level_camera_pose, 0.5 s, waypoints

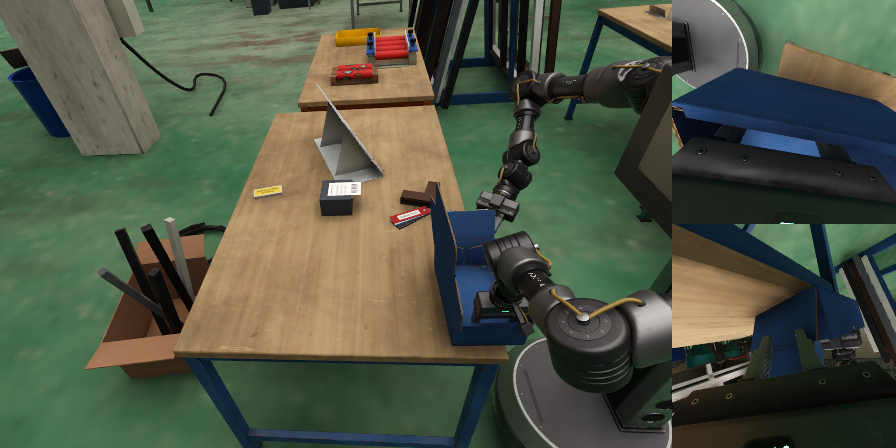R 361 778 823, -58 47 -67, 75 1 -66, 33. L 319 838 550, 0 100 9, -100 0 3, 79. Base. Camera 1633, -6 65 76, 100 9 0
R590695456442547433575501434033 L580709388500600509400500503079 B500500500

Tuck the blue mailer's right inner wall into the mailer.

R583682451471540413595500468068 L580712388501599512400500504079
